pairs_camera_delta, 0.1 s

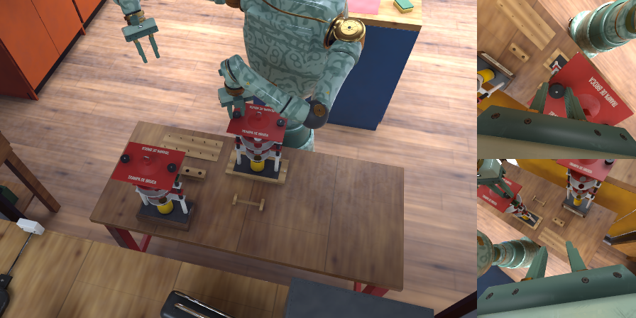R -308 -359 1352, 29 85 43, -86 43 -27, 36. L -7 -163 1369, 3 56 83, 96 -25 14, 32. Base. Camera 1365, -3 -57 -82

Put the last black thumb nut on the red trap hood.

R: position x=+0 y=+0 z=+0 | L: position x=+0 y=+1 z=+1 rotation rx=+0.0 ry=-0.1 rz=+0.0 grip=+8 | base forward=+0 left=+0 turn_left=+0.0
